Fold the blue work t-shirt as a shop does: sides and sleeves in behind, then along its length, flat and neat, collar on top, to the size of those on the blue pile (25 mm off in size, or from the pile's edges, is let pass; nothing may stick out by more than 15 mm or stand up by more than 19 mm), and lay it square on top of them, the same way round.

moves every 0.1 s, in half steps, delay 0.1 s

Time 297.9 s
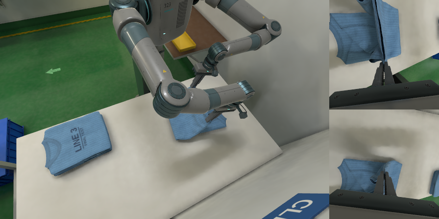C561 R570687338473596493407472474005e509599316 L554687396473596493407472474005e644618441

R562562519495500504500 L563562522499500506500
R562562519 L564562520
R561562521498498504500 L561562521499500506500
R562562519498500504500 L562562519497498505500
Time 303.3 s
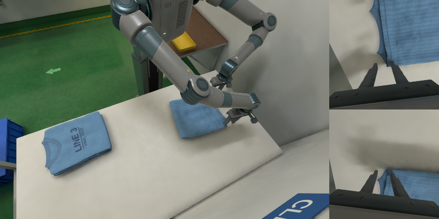C561 R616721350500600500404500474048e536623343 L600721408500600500404500473049e652623468

hold
hold
hold
R498498499
R500498500
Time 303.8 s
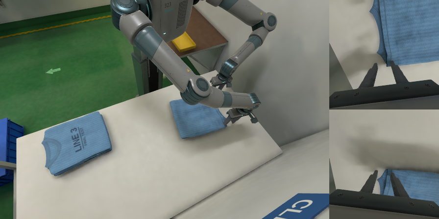C561 R616721350500600500404500474048e536622343 L600721408500600500404500473049e652623468

hold
hold
hold
hold
R481496497 L484498496500500500497
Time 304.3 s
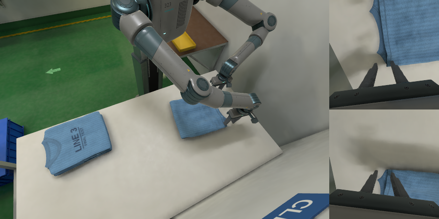C561 R616721350500600500404500474048e536623343 L600721408500600500404500473049e652623468

R469496495500500500496 L471496491e492504471
R457496491 L460496486500500500497
R455498490e474492468 L456498484
R456508489e473498475 L457508487
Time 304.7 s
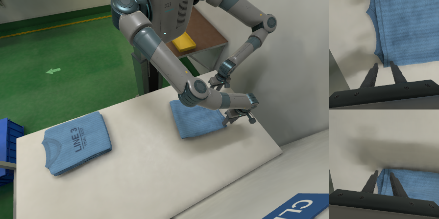C561 R612720349500600500404500474044e533622340 L596720407500600500404500473045e652624465

R460518490 L462518491
R471526496 L471526494
R482526500 L484526496
R491524500 L492524498
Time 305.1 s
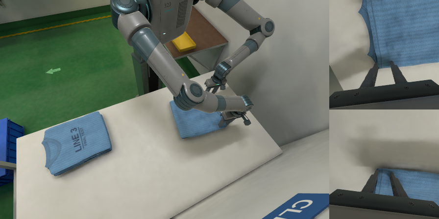C561 R607723348500600500404500474044e529622336 L591723405500600500404500473045e649627461

R496520500 L497522501500500500497
R497518501 L497520501500500500509
R497516501 L497516501
L497510501
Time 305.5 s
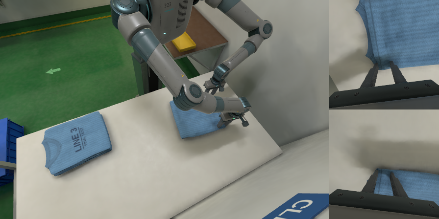C561 R606727348500600500404500474044e529625337 L590727405499600500404499473044e648629460

hold
hold
hold
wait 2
R497504501499500502500 L499504502499500502500
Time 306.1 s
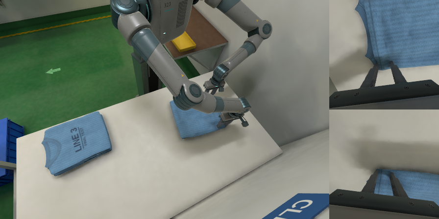C561 R606727348500600500404500474044e529625338 L590727405500600500404500473043e648630460

R497504501497500505500 L499504502499500506500
R497504501498500508500 L499504502498500508500
R497504501497500510495 L497504501497500510495
R496504500
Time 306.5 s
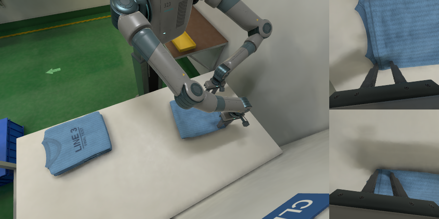C561 R607727348496600499404496474042e531625340 L590727405496600499404496473042e648630462

R493504501498500504490 L496504500500500504490
R489504499499500502495 L493504501501500503496
R489504499499500502497 L489504499501500503497
R489504499 L489504499
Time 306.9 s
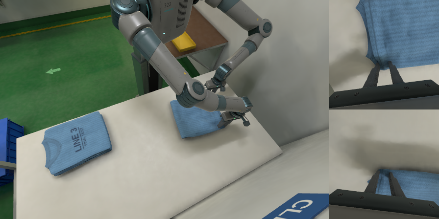C561 R606727348495600498404495474035e532625340 L590727405494600499404494474035e649630463

R489504499501500503496 L489504499499500502494
R489504499 L491504500499500502500
R488504498501500503494 L489504499499500502495
R488504498499500502500 L489504499
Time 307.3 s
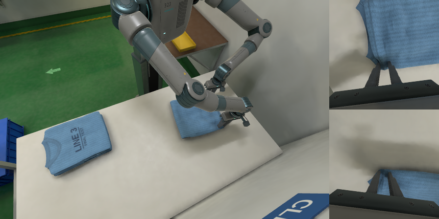C561 R605727348494600499404494474024e532625340 L589727405494600498404493474024e648630463

R488504498499500502493 L488504501501500503492
R488504498 L488504501
R488504498499500502491 L488504501501500503491
R488504496499500502491 L489504499
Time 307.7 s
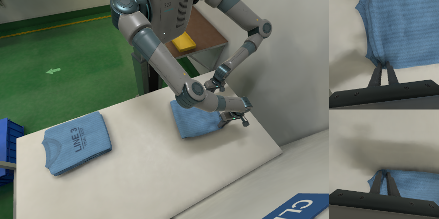C561 R604727347493600498404493474011e531625340 L588727405493600498404493474011e648630462

R488504496499500502495 L491504500499500502495
R490504497499500502495 L493504501500500500495
R492504498500500500500
hold
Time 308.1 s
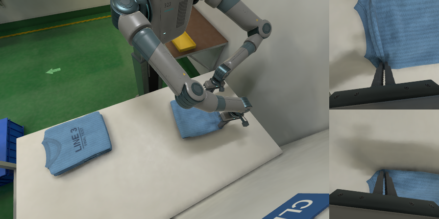C561 R604727347493600498404493474007e531625339 L587727404492600498404492474006e648631462

hold
hold
hold
hold
R497502501500500500507 L499504502500500500507
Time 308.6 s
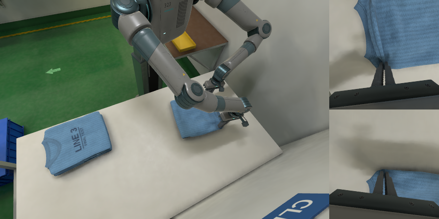C561 R604727347493600498404493474007e531625339 L587727404493600498404492474006e648631462

R499502502500500500513 L501502503500500500514
R504502502 L504502505
R507502504501500498508 L509500505501500498508
R509502505 L511502506502500496500
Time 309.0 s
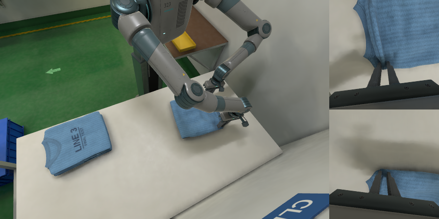C561 R604727347493600498404493474019e531625339 L587727404493600498404492474020e648631462

R509502505501500498508 L511502506502500496507
R509502505499500497500 L511502506
R507502504500500496507 L511502506502498496507
R509500505 L511500506
